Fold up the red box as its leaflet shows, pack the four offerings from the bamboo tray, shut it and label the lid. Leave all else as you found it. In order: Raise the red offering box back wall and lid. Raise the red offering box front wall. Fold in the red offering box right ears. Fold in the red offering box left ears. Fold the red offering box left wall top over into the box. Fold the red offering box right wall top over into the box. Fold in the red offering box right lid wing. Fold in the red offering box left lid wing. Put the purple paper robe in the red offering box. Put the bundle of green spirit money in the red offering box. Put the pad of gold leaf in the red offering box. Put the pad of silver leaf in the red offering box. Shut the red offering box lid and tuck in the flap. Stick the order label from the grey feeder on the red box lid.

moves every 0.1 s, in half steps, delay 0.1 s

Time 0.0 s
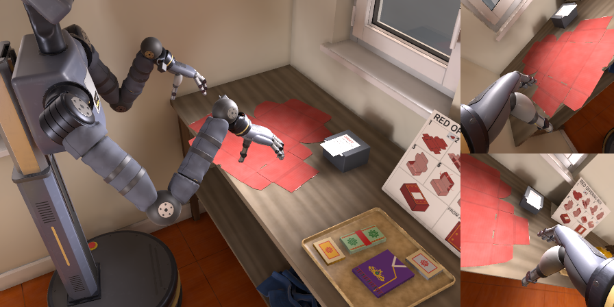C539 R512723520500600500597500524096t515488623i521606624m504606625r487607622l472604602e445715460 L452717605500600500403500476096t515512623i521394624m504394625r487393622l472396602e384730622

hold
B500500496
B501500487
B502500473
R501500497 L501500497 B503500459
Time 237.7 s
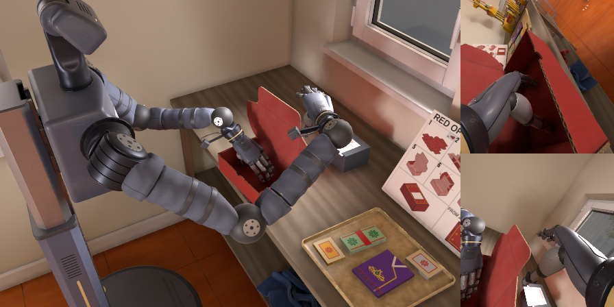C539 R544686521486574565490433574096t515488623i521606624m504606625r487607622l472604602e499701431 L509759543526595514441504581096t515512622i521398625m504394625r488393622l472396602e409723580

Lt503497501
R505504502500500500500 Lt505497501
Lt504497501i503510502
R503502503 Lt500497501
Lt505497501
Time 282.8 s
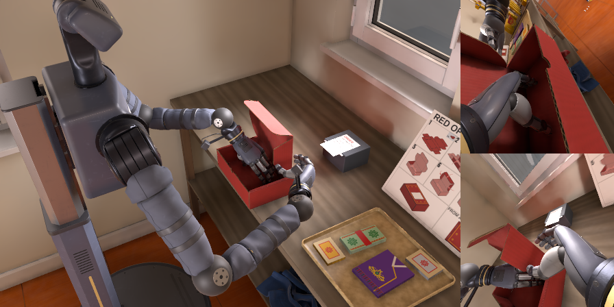C539 R534728518451521585586500550055t514512624i521582625m504581626r487581622l472584609e479721412 L509759542527595513441506581096t514515621i521399626m504394625r488393622l472396602e411725584

R528494564t502501500 Lt505493502
R536496557 Lt504493502
R528500536 Lt501493502i502510502
Rt503503501 Lt505494502
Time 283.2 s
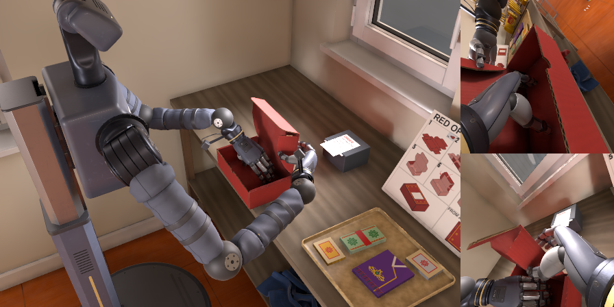C539 R538726531451521584586500551056t514510624i521582625m504581626r487581622l472584609e485722423 L509759542527595514441505581096t514515621i521398625m504394625r488393622l472396602e411725584

R491498484t503504501 Lt503493502
R475492458 Lt501493502
R475490439500502500500t502504500e477490432 Lt505494502
R488490432 Lt503494502i501511502
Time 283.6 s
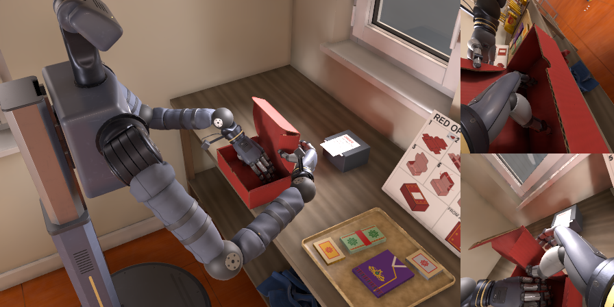C539 R536725529451521585587500550055t516512625i521582625m504581626r487581622l472584609e484721419 L509759542527595513441506581096t514514621i521398625m504394625r488393622l472396602e411725584

R507492426t500502500 Lt505494502
R521492425t499500500
R533494420t498499500 Lt501493502i501512503
R538494418
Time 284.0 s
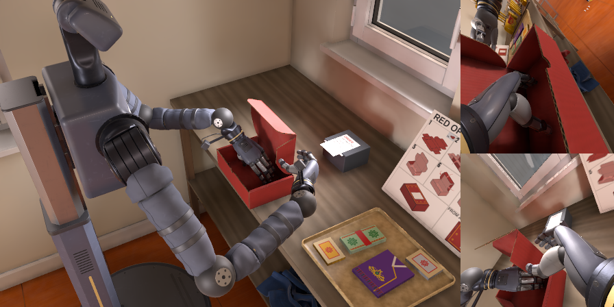C539 R537722513452521585587500549052t517514625i521582625m504581626r487581622l472584609e480718407 L509759542527595513441506581096t514515620i521398625m504394625r488393622l472396602e411725584

R529496443t499498500 Lt504494503
Li501511502
hold
R502502506 Lt506494502
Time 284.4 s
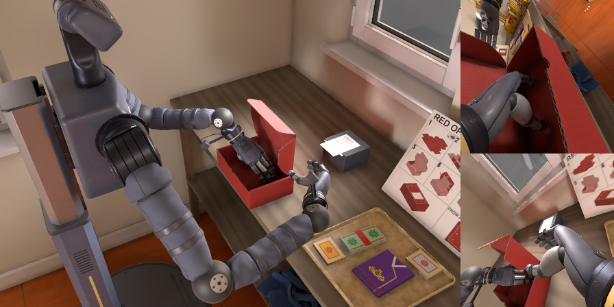C539 R542721500452521585587500549054t515513625i521582625m504581626r487581622l472584609e479716403 L509759542527595513441506581096t513515621i521399625m504394625r488393622l472396602e411725584

Lt505493502i502510502
Lt504493502i502511503
Lt500493502
Lt505494502i501510502
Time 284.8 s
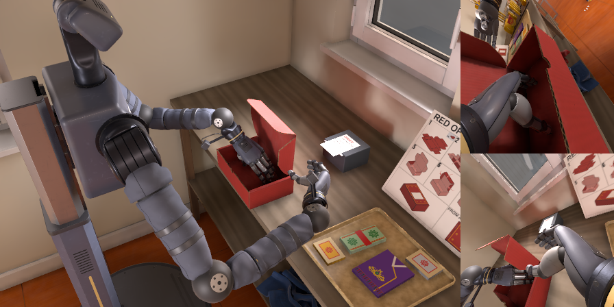C539 R542721500452521585587500550054t515512625i521582625m504581626r487581622l472584609e479716403 L509759542527595513441505581096t514515621i521399625m504394625r488393622l472396602e411725584

Lt503493502
Lt501493502
Lt504494502
Lt506494502
Lt505494502
Lt504494502
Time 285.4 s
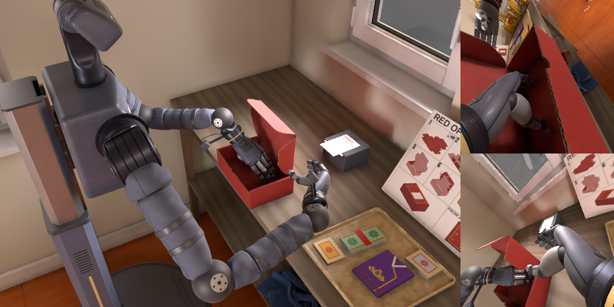C539 R542721501452521585587500550054t515512625i521582625m504581626r487581622l472584609e479716403 L509759542527595513441506581096t513514620i521398625m504394625r488393622l472396602e411725584

Lt503494502
Lt505494502
Li502511502
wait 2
Lt501493502i502512503
hold
Lt505494503
Lt504494502i502510502
hold
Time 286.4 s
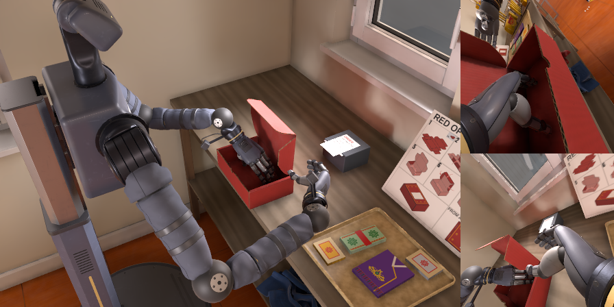C539 R542721501452521585587500550054t515512625i521582625m504581626r487581622l472584609e479716403 L509759542528595513441506581096t513514620i521398625m504394625r488393622l472396602e411725584

Lt505494502
hold
Lt503494502
Lt505494502
hold
Lt501493502i501510502
hold
Lt505494502
Lt504494502i501511502
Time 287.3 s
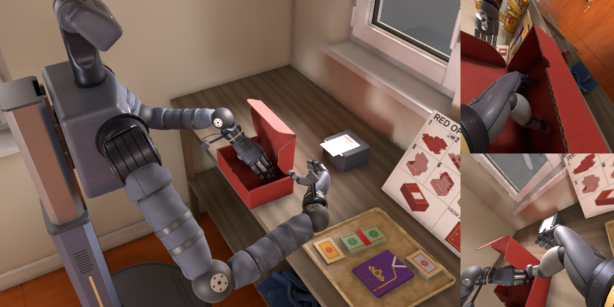C539 R542721501452521585587500550054t515512625i521582625m504581626r487581622l472584609e479716403 L509759542527595513441506581096t513514620i521398625m504394625r488393622l472396602e411725584

Lt504494503i501511503
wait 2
Lt504494502i502510502
Lt506494502
Lt505494502i502509502
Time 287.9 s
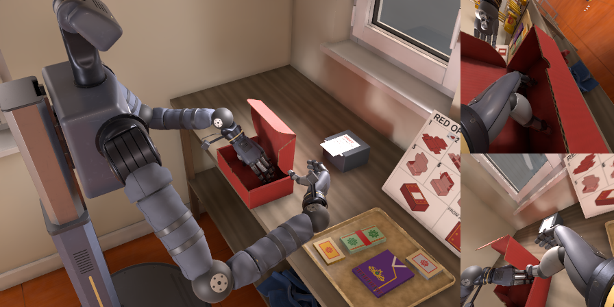C539 R542721500452521585587500550054t515512625i521582625m504581626r487581622l472584609e479716403 L509759542527595513441506581096t513514621i521399626m504394625r488393622l472396602e411725584

Lt501493502
Lt505494502
hold
Lt505494502
Lt501494502i501510502
Lt504494502
Lt505494502
hold
Lt503494502
Lt505494502
hold
Lt501493502
Lt505494502
Lt504494502
Lt506494502
Lt504494502
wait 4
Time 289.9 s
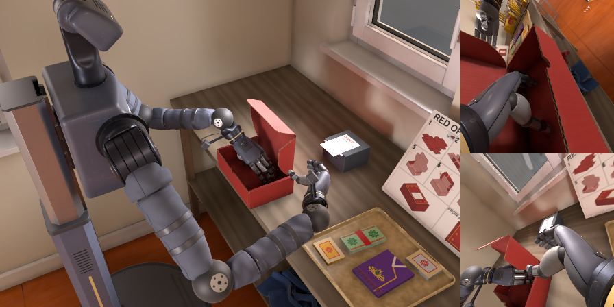C539 R542721501452521585587500550054t515512625i521582625m504581626r487581622l472584609e479716403 L509759542528595513441506581096t513514620i521398625m504394625r488393622l472396602e411725584

Li502510502
R500504515
R496508538
R494512556
R495512562
R490512556t500505500i500495500m500495500r500495500l500494500
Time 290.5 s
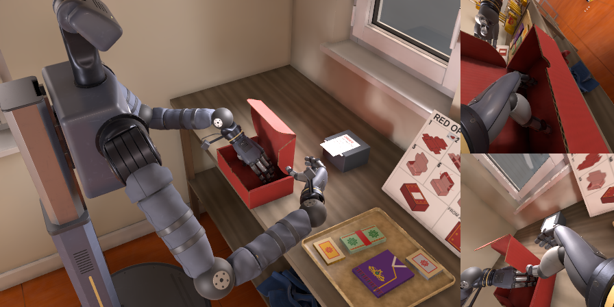C539 R541722507451521585587500550054t515512625i521582625m504581626r487581622l472584609e480718406 L509759542528595513441506581096t513514620i521398625m504394625r488393622l472396602e411725584

R480516547
R475516540i500495500m500495500r500495500l500494500e497506510
R476510538t500504500i500495500m500495500r500495500l500494500
R482504535t500504500i500495500m500495500r500495500l500494500
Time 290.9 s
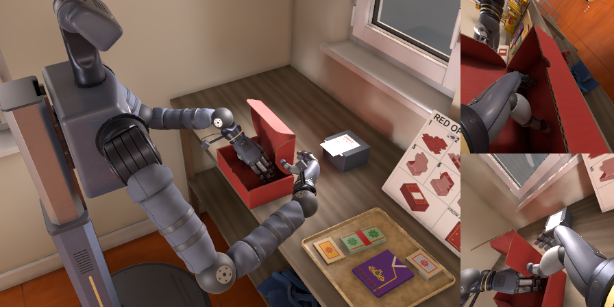C539 R536725518451521585587500550045t515516625i521577625m504576626r487577622l472578609e480720411 L509759542528595513441506581096t514514620i521398625m504394625r488393622l472396602e411725584

R487502533t500504500i500495500m500495500r500495500l500494500
R494502528t500501500i500495500m500495500r500495500l500495500
R499502524t500499500i500495500m500495500r500495500l500495500
R502502521i500495500m500494500r500495500l500495500
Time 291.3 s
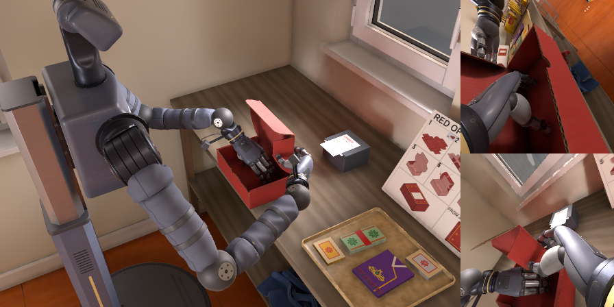C539 R533725524451521585587500550035t515520625i521571625m504570626r487571622l473571609e481721414 L509759542528595513441506581096t514514620i521398625m504394625r488393622l472396602e411725584

R501502519i500495500m500494500r500495500l500495500
R501504514i500495500m500494500r500495500l500495500
R503504514i500495500m500494500r500495500l500495500
R503504514i500495500m500500499r500494500l500495500
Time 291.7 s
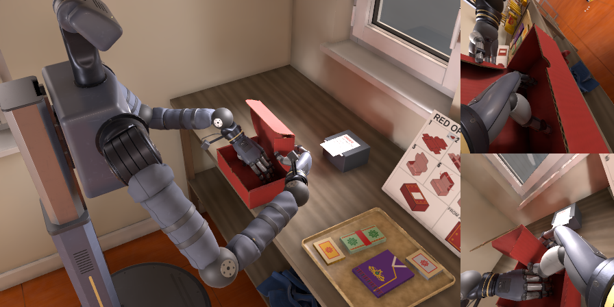C539 R533725527451521585587500550031t515518625i521565625m504564626r488565622l473565609e482721416 L509759542528595513441506581096t513514620i521398625m504394625r488393622l472396602e411725584

R505502513i500494500r500494500l500495500
R504502511i500494500r500494500l500495500 Li501511502
R506502510i500494500r500494500l500495500
R506504509t501507499i500498499r500498500l500499500
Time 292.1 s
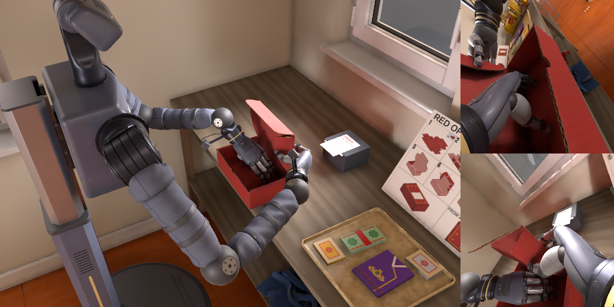C539 R533725529451521585587500550028t514518625i521559626m504563625r487558622l473559609e483721418 L509759542528595513441506581096t513514620i521398625m504394625r488393622l472396602e411725584

R503504507t501514498i500498498m500498500 Li501511503
Rt501519496i500496497m500497499 Li501512503
Rt501515497i500494498m500497499 Li501511502
Ri499492498m500496499r500498500l500498500 Li501510502
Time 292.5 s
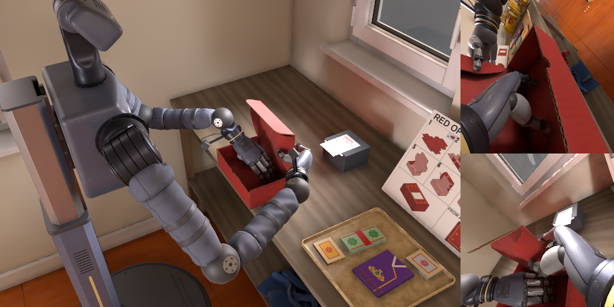C539 R534725530451521585587500550018t515527624i521556624m504562625r487555622l473558609e483722419 L509759542528595513441506581096t513514620i521399626m504394625r488393622l472396602e411725584

Ri499491498
R502502499t500501500i500497499m500499500r500499500l500499500 Lt505494502
R499502498t500499500i501502500m500502500r500501500l500501500 Lt504494502
R501500491t500498500i501504500m500504501r500503500l500503500
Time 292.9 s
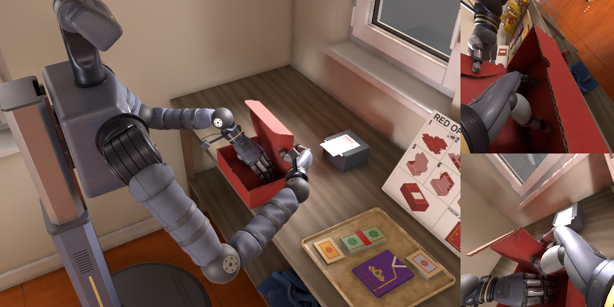C539 R534725530452521585587500550009t515532623i521553624m504558624r487554622l473556609e483722419 L509759542528595513441506581096t513514620i521398625m504394625r488393622l472396602e411725584

R507498475t500497500i500505500m500505501r500505500l500505500
R515496462t500497500i500504500m500505501r500504500l500505500
R519494456t500492500i500513500m500510500r500509500l500511500
R522492452t500482501i500522500m500515501r501519499l499520501
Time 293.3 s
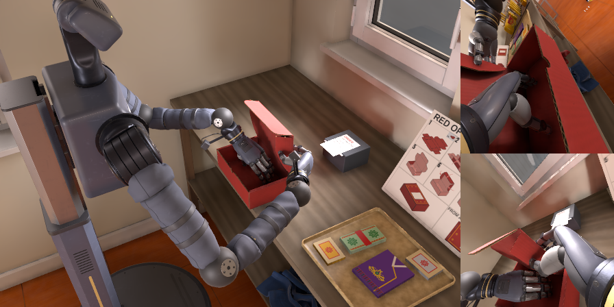C539 R534725525452521585587500550020t515527623i521560625m504564625r487559622l473561609e482721415 L509759542527595513441506581096t513514620i521398625m504394625r488393622l472396602e411725584

R523492445t501480501i499522500m500515501l500516501
R526492440t500489500i499512500m500510500r500511500l500512499
R526492440t500499500r500508500l500507499
R521496455t500504500 Lt506494502
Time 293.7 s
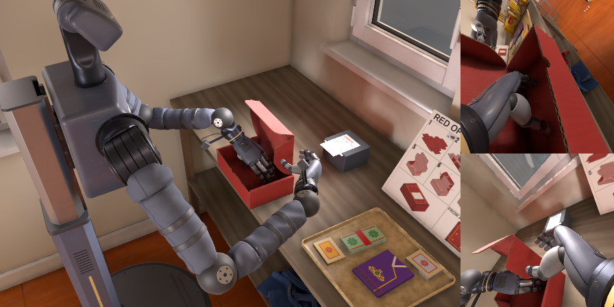C539 R539722513452521585587500549058t515508624i521582625m504580626r488577622l473579610e481719409 L509759542527595513441506581096t513514620i521398625m504394625r488393622l472396602e411725584

R512498480r500504500 Lt504494502
hold
Lt506494503
Lt504494502
